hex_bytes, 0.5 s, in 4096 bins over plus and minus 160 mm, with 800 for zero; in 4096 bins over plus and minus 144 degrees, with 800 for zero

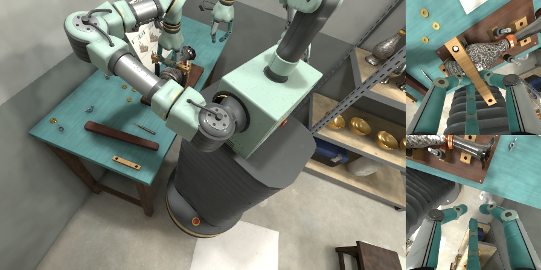R 156 492 861, 0 100 0, 53 0 85, 27, tips 0 -22 147, 18 11 147, -18 10 147. L -36 533 688, 2 100 6, 33 -7 94, 12, tips 0 21 146, 6 -9 142, -5 -9 142. Base. Camera 1522, 15 83 54, 98 -18 0

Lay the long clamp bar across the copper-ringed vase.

800800800800800800D038008008008008008008008008007FA7EF8C4800800800FFF800800800800800800800800800800800800
